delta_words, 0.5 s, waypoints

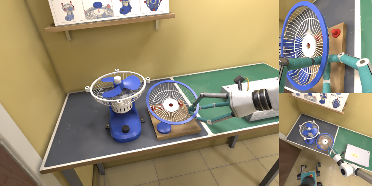R 161 404 446, -71 53 46, 49 84 -21, 0, tips 0 -5 196, 5 2 199, -1 4 198. Base. Camera 454, -4 57 82, 100 8 0

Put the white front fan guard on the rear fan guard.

R right 70 up 60 near 6 tipnear 7 cw 16 tipleft 22 open 94t500542475i444468454m555465453 B500500500
